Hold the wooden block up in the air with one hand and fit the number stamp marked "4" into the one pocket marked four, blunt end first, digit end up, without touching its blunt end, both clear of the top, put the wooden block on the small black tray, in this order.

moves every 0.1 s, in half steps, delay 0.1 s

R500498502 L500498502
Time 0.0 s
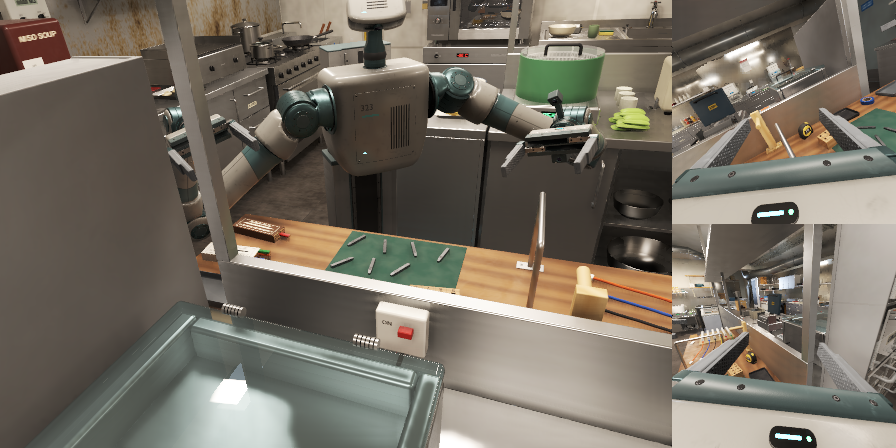C529 R442578460555507417418518446128e389652540 L597593459441508420423526559128e679630573

R500494502 L500496502
R500486502e500488500 L500486502e500488498
R500472504e500474500 L500472502e500474500
R500456504e502458500 L500456502e500458500
R500442504e498444498 L500442504e500446498
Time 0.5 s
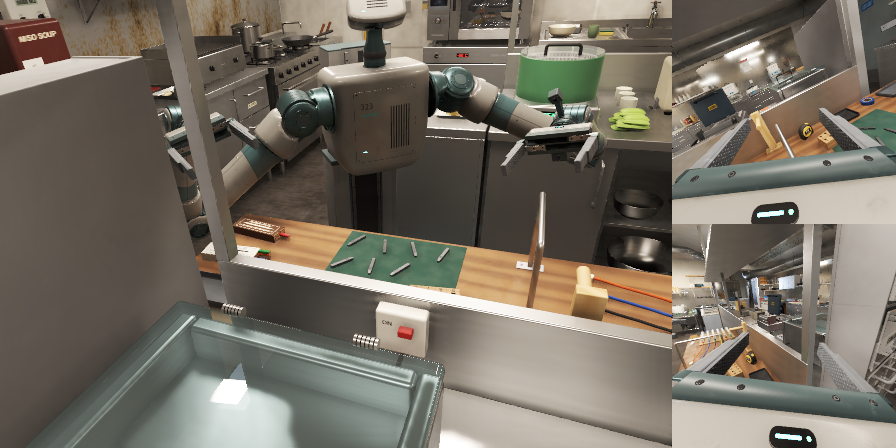C529 R442576460555507417418518446128e388651540 L597591458441508420423525559128e679629572

R500428502e492430494 L500430504e500438494
R500426502e492428494 L502428504e500436494
R500430502e494432496 L500430502e500438496
R500436502e498438498 L500436502e500440498
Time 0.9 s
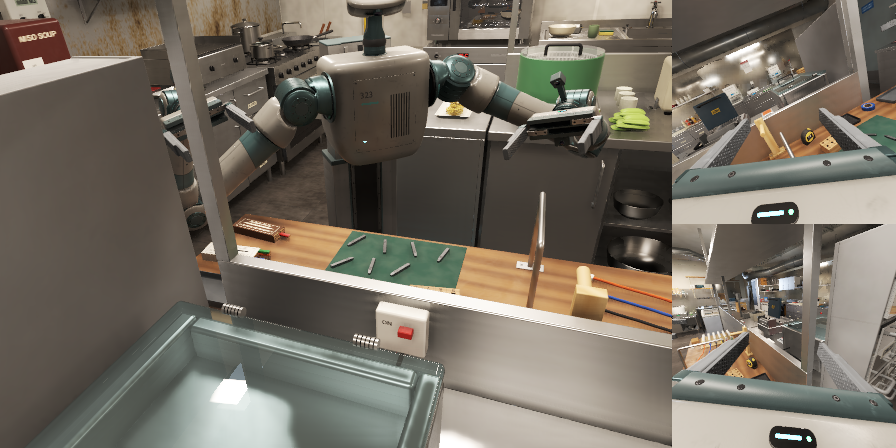C529 R442565460555507417418518446128e387639539 L597581459441508420423526559128e679618572

R502438504e500442500 L500438502e500442498
R502440504e500442500 L500438502e500442498
R502442504e502444500 L500442502e500444500
R500442502e502444500 L500442502e500444500
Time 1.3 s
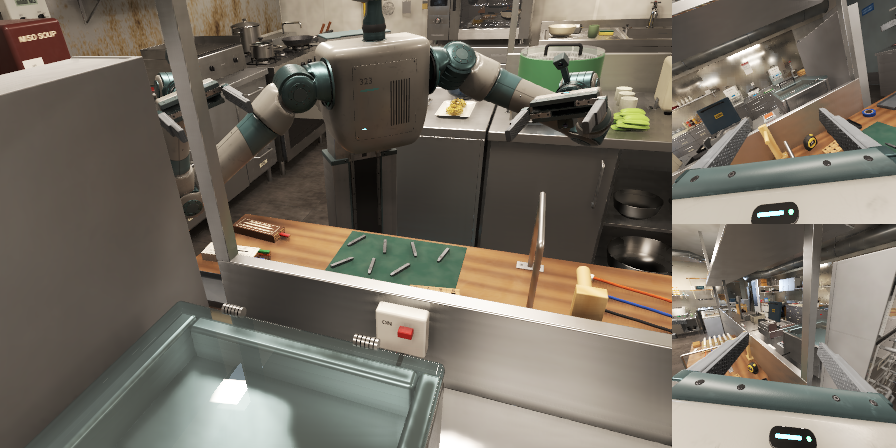C529 R442557460555507417418518446128e387632539 L597572459441508420423526559128e679611572

R500440502e500442500 L500440502e500442500
R500440502e502442500 L502440504e500442500
R500438502e500440500 L502438504e500440500
R500440504e500442500 L502440504e500442500
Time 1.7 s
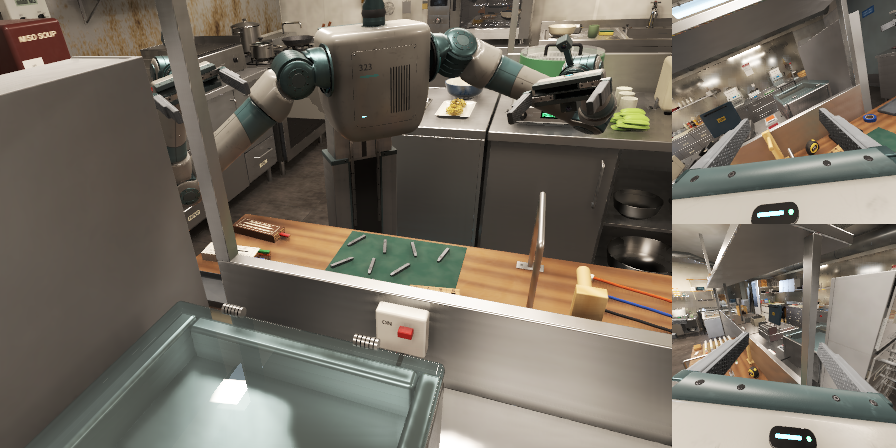C529 R442547460555507417418518446128e388620539 L597562458441508420423526559128e679599572

R500442504e502444500 L500442502e500444500
R500446504e504448502 L500446502e498446502
R500454502e510456507 L500454502e498448504
R500466502e508468506 L500466502e498462504
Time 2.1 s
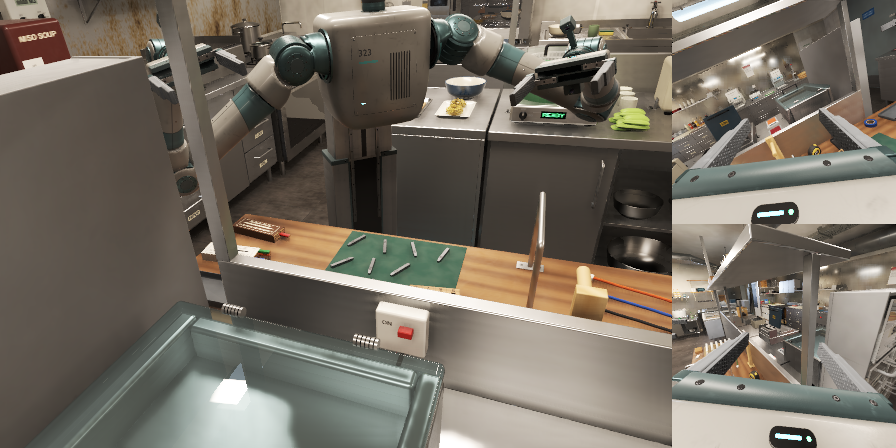C529 R442539460555507417418518447128e388614539 L597555459441508420423526559128e679593572

hold
hold
hold
hold
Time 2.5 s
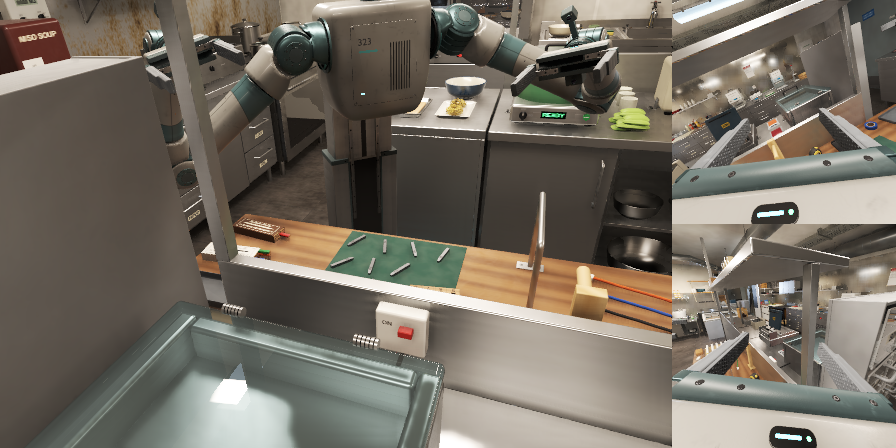C529 R442536460555507417418519446128e389610540 L597551459441508420423526559128e679588573

hold
hold
R513514479510500501460 L484526497510496499500
R529532452522500499460 L465556488520494495500
R548556425534500500460 L443590479533490492500
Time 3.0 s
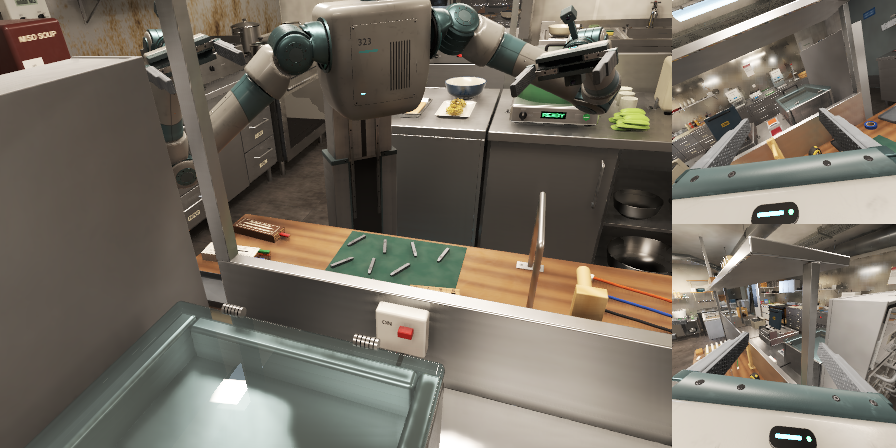C529 R443536459555509417418519447128e389610540 L596552458442510419423525559128e679588572

R561574409542500500500 L429610472539488490500
R573590410546500503500 L419622472543484490500
R581598418548500505460 L417624471545484490500
R590604433548500505460 L415624473545482488500
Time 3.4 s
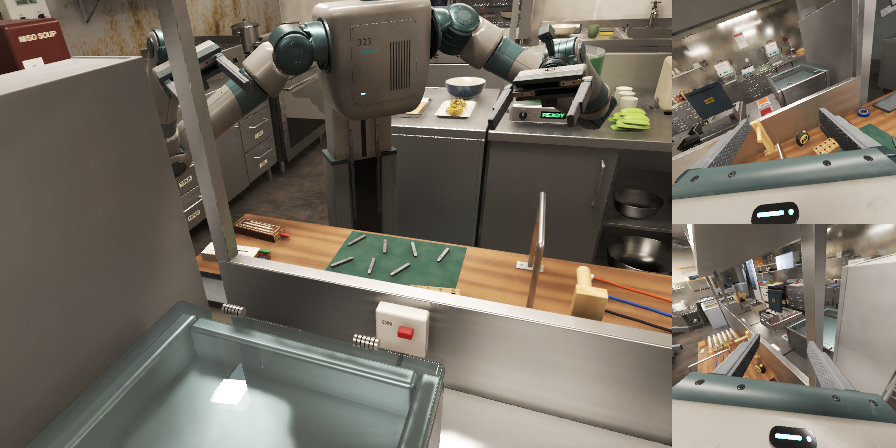C529 R454550443556529422418532453077e382597533 L584572453449531420420515558128e669597557

R595608447546500507460 L417622473545482488500e416532395
R594606461542500508475 L419618476543482488500e415528401
R592604473536500510500 L425610478539482490500e415524409
R585600487532500510500 L429604480537484490500
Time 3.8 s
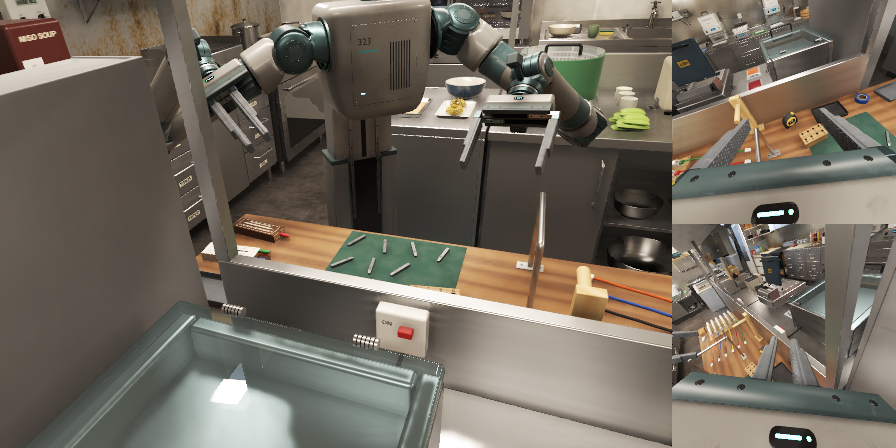C529 R469566435555548432417539461024e377581524 L571591448458552425415507552128e656602542

R578594496528500510500 L435598482533484490500
R574590502526500509500e526484431 L439592483533484490500
R578594508523500511500e557536419 L439600483535484490500
R587604515523500511500 L435610478537482490500
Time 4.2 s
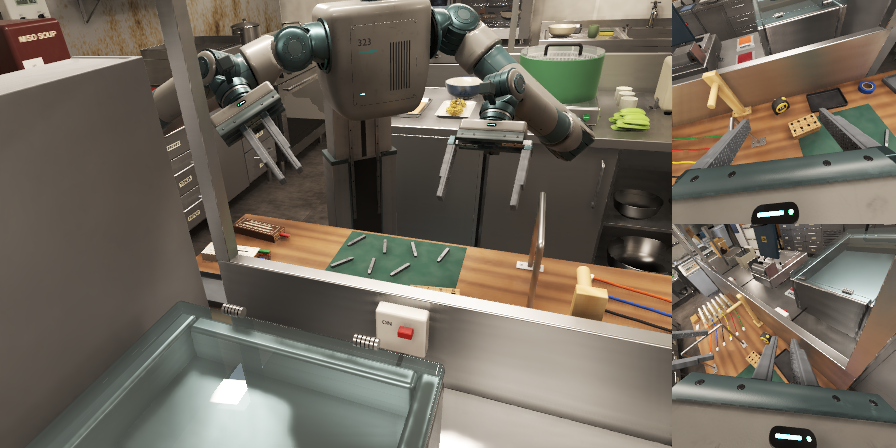C529 R479579434552559438415539466024e377574517 L562604445466565432412503547128e646605534

R595612521523498515500 L431622476539480488500
R597616527521498517500 L431630476541476488500
R594618533519496519500 L437634478541476486500
R590618537517496521500 L443634481541474486500
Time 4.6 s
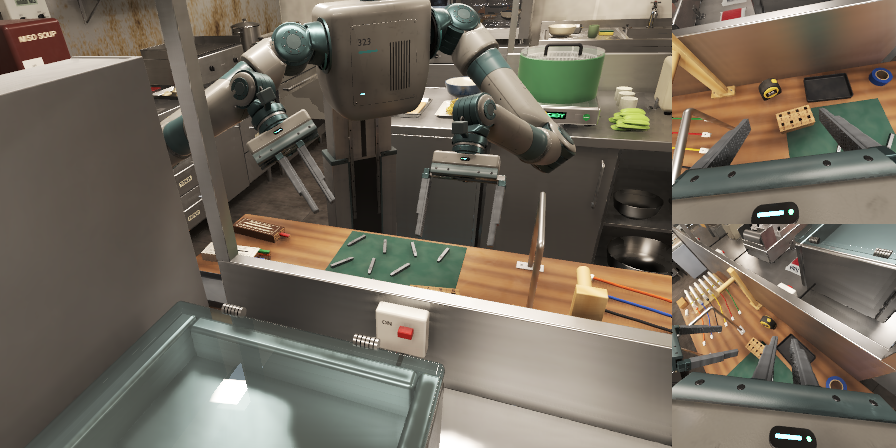C529 R493597436547570446412537470024e390586504 L551624441477580444407499537128e630608524

R576602536513496519500 L455614485535478488500
R558580531509498515500 L466590490527482491500
R535550522505500510500 L482556495516490493500
R519526513 L492530498508494496500
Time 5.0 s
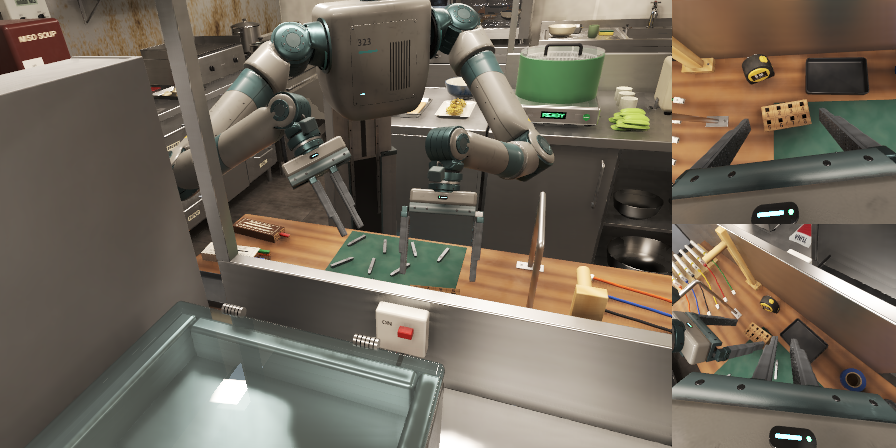C529 R505614441541578453409530471024e406599497 L544642438489590458403500525128e613610518

hold
hold
hold
hold
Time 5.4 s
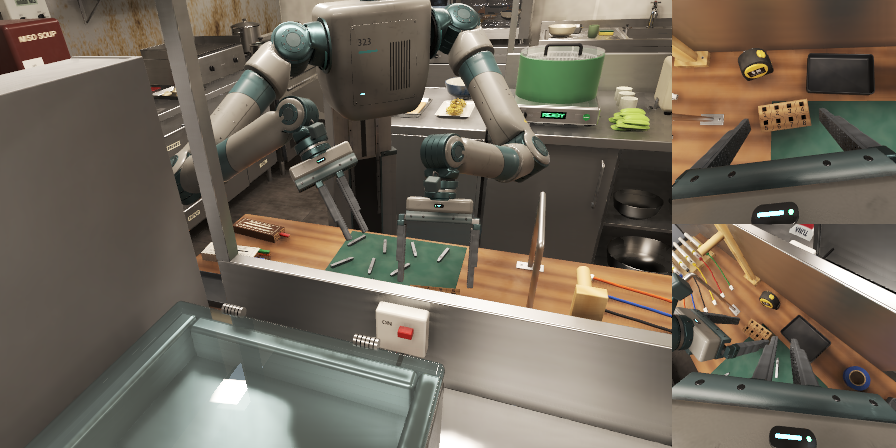C529 R506615442539579453409529472024e407600496 L544644438490591460403500524128e612610517

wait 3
R502496506 L502496504
R504494506 L502494506
hold
L502496504
hold
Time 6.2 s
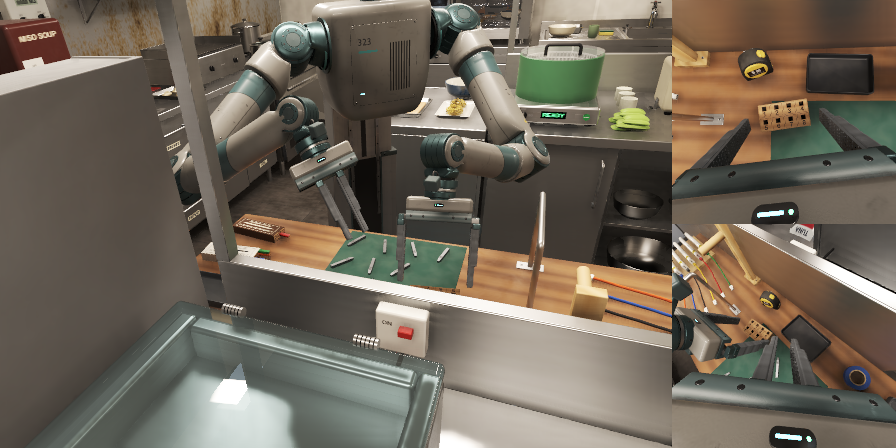C529 R506615442540579453409529472024e407600496 L544644438490591460403500524128e612610517

hold
L500516498
L498532496500498500500
L498544494
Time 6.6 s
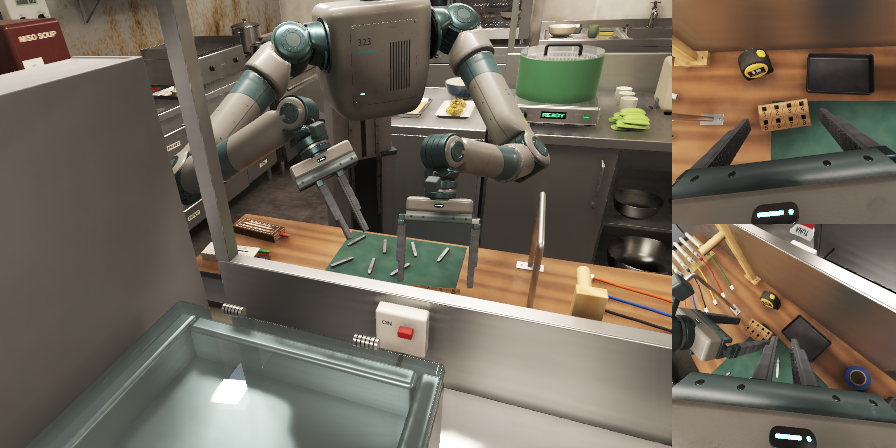C529 R506615442540579453409529472024e407600496 L544646438490591460403500524128e612610518

L498544494
L500536496
L500526496
L500516498
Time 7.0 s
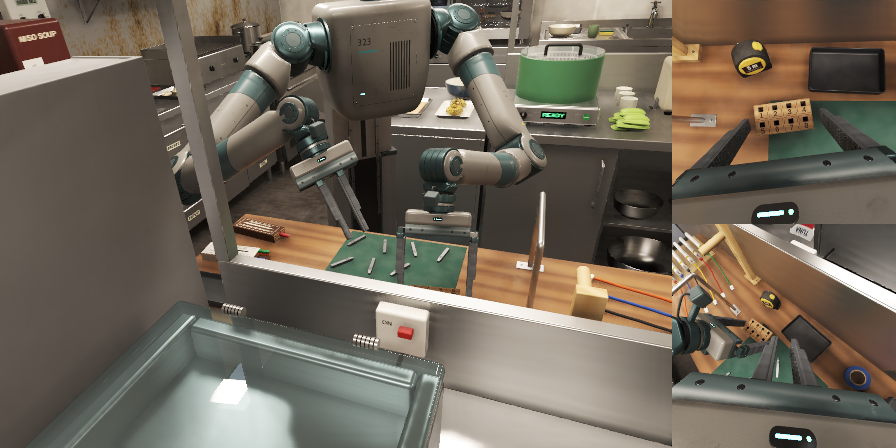C529 R506615442540579453409529472024e407600496 L543652436490591460403500523128e611612519

hold
hold
L500498502500500500460
L502498504500500500460
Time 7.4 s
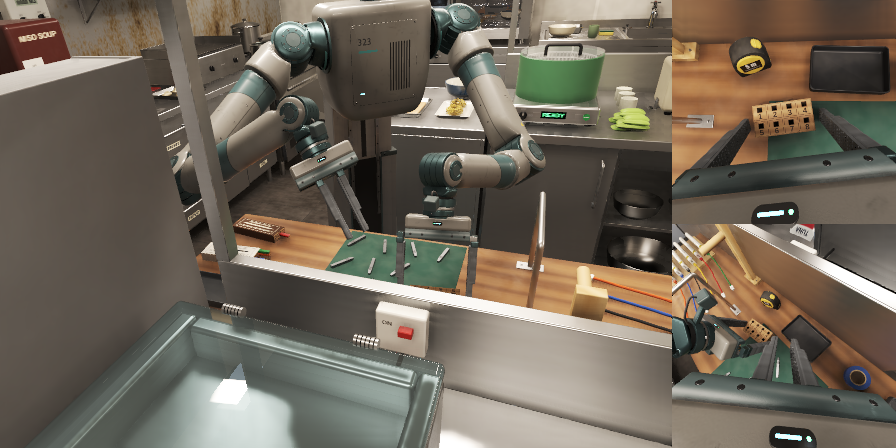C529 R506615442540579453409529472024e407600496 L543653436490591460403500523128e610612519

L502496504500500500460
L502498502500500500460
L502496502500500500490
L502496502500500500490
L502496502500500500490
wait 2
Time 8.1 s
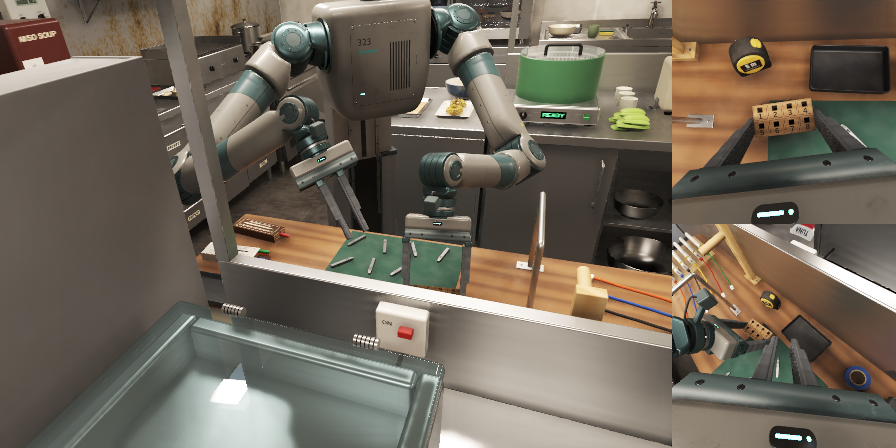C529 R506615442540579453409529472024e407600496 L543653436491591460403500523104e610612519

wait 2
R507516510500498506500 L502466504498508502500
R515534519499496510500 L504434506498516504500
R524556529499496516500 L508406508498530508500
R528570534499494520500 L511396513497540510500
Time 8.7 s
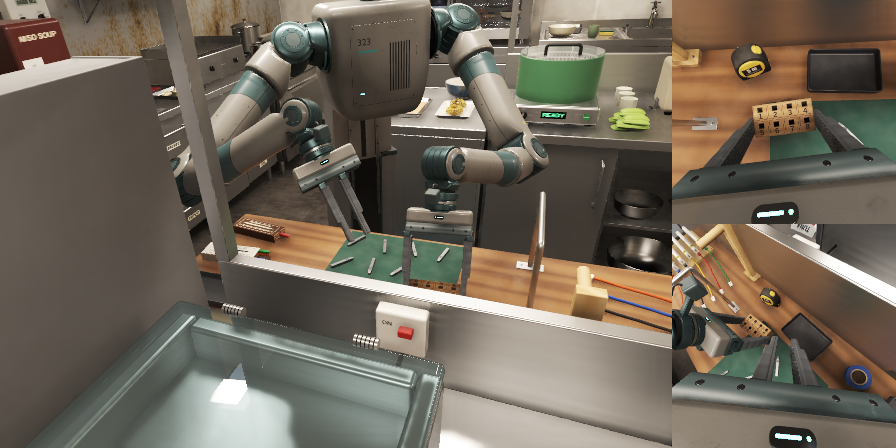C529 R507619444537580453408525470024e410602496 L543646436487591460405499530105e614610518

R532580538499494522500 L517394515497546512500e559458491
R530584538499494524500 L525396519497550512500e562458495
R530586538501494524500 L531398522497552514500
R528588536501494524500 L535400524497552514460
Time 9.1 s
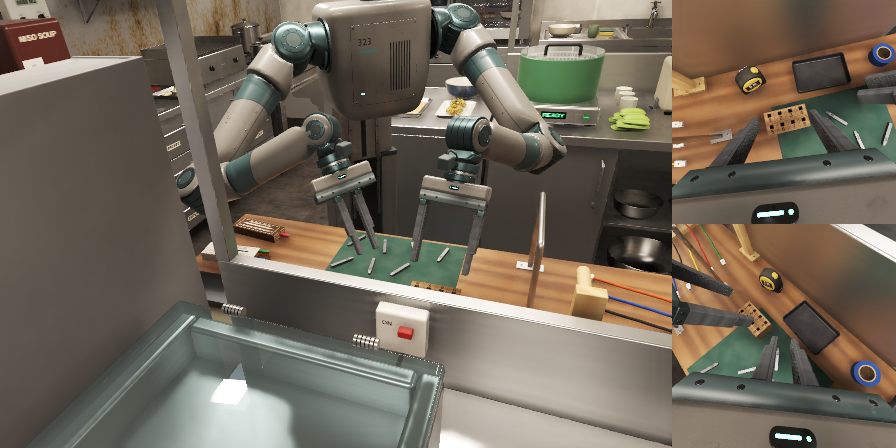C529 R511630449530584454407515468024e415608496 L546632438473589463414495550094e621605517

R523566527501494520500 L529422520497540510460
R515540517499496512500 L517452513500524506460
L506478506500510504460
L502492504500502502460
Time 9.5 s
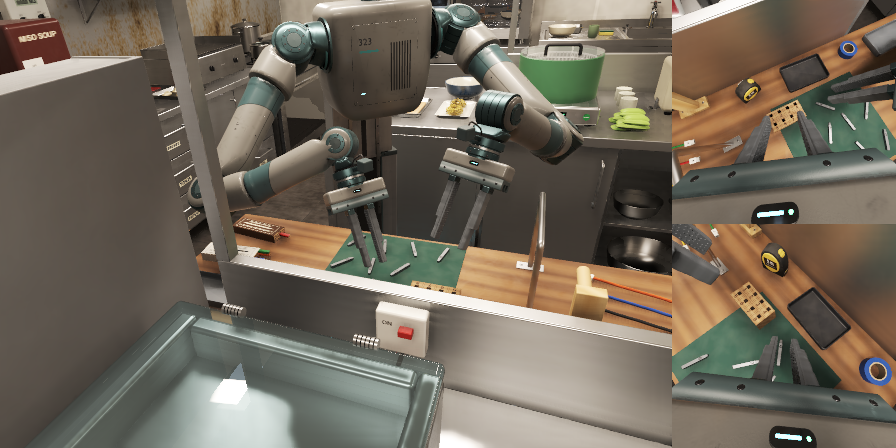C529 R515640452523586455407506465024e422613496 L550621441462587469426491567018e630598517

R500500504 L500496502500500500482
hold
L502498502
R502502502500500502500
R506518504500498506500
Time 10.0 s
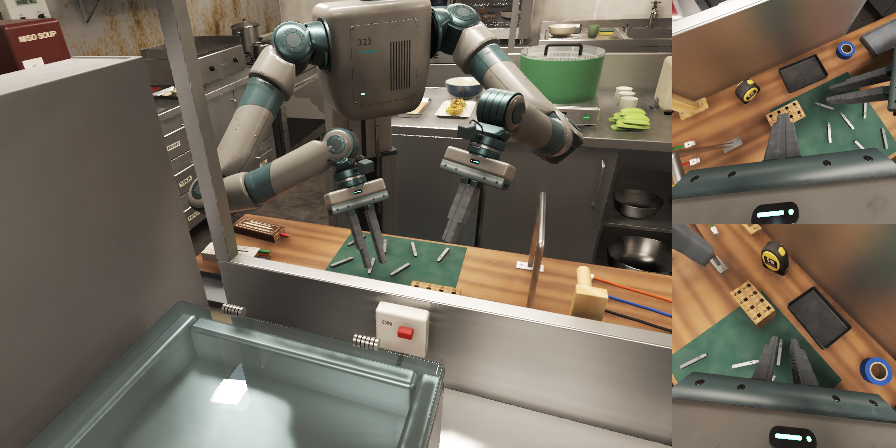C529 R515641453523586455407506465024e422613496 L550621441462587469426491567000e630598517

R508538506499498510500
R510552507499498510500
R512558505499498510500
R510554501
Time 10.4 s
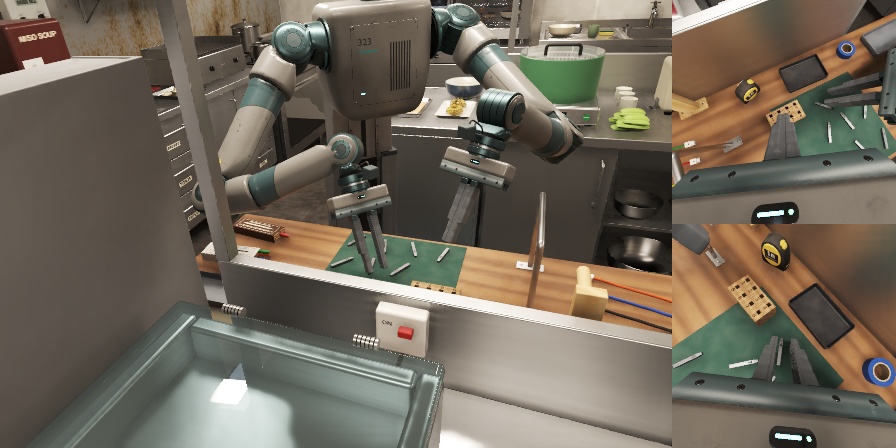C529 R516646453519587455407502464024e424616497 L550621441462587469426491567000e630598517

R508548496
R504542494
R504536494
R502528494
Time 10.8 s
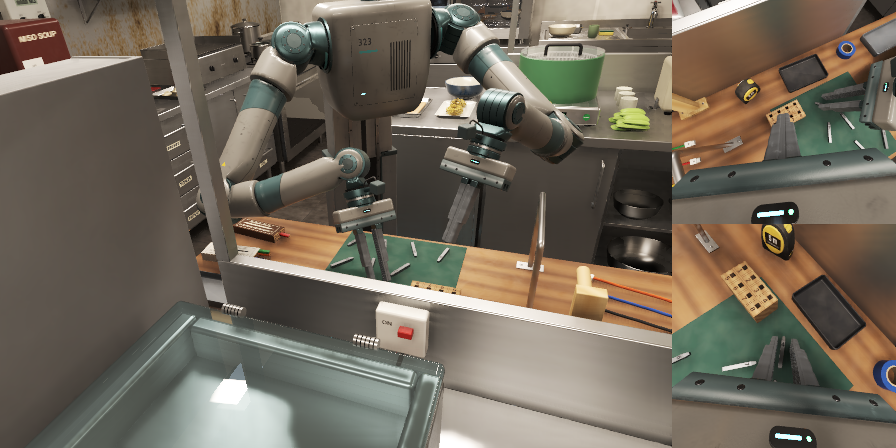C529 R517654452518588455407500463024e425618499 L550621441462587469426491567000e630598517

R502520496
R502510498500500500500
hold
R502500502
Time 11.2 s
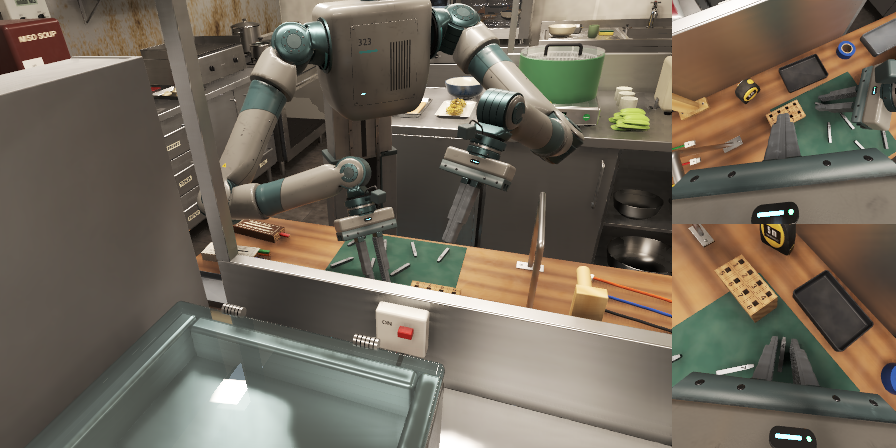C529 R517657451517588455407500463024e425619500 L550621441462587469426491567000e630598517

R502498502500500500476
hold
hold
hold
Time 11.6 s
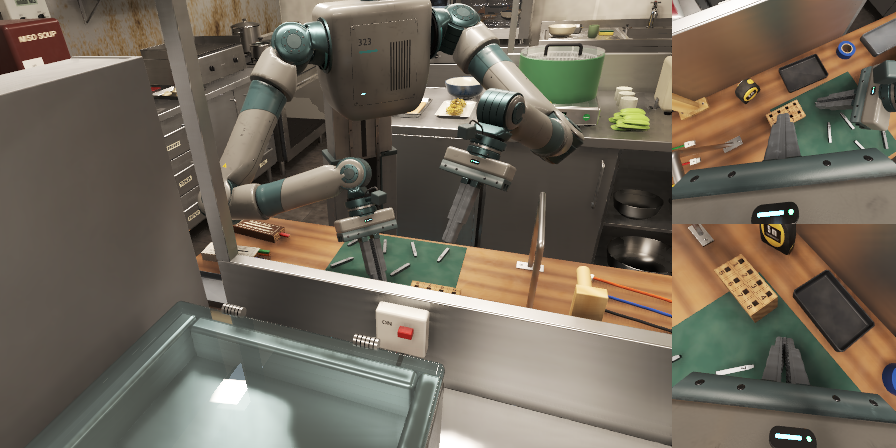C529 R517658451517588455407500464007e425619500 L550621441462587469426491567000e630598517

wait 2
R502468502496496494500 L498510502500494498540
R502438502493490488500 L496522502500488496540
R502410502489482477500 L490536503502482494540
R500398502486476469500 L486544503502478492540
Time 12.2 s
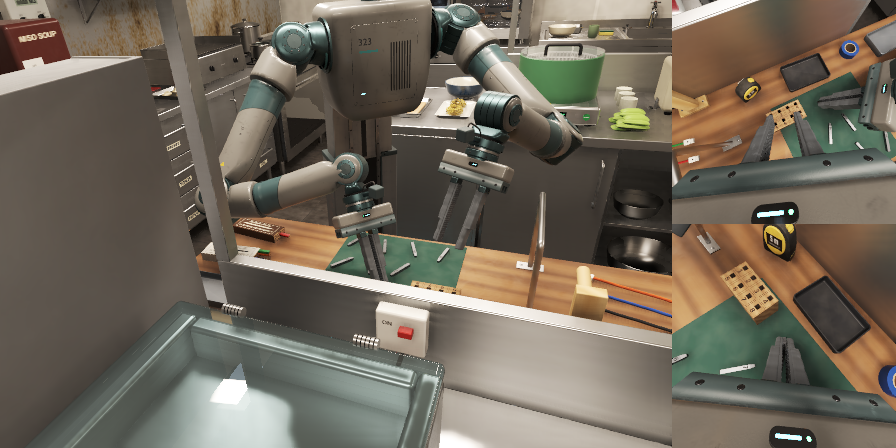C529 R518653451522586454408502461007e424618500 L550623441464587468424492564046e629599517

R496392504484470463500 L482548503502474492540
R492390506482468461500 L482552503501474490540
R488390507480468461500e380414537 L484554503501474490540
R487388509480468459500 L486554503501474490514
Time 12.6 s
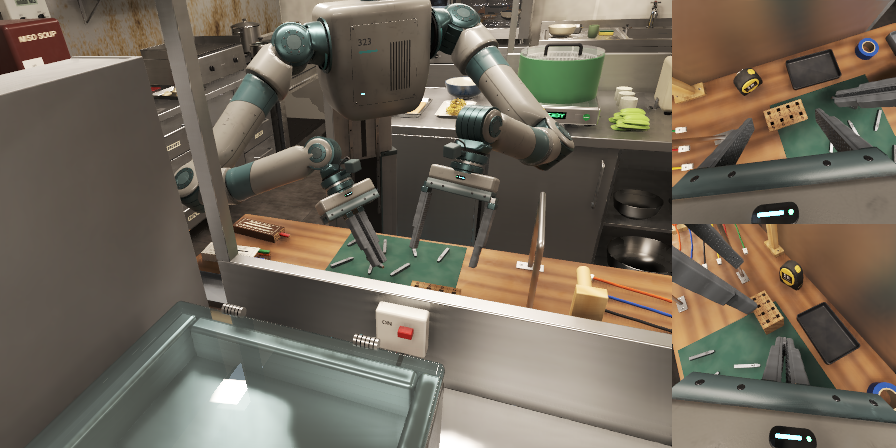C529 R516635451547575452418516445007e405607504 L547632441473590465415495552126e624603517

R485388511480468459500 L488554501501474490500
R485390511482468461500 L490556499500474492500
R487406509484474467500 L494550498500480494500
R492428506487480475500 L496540498500486496500
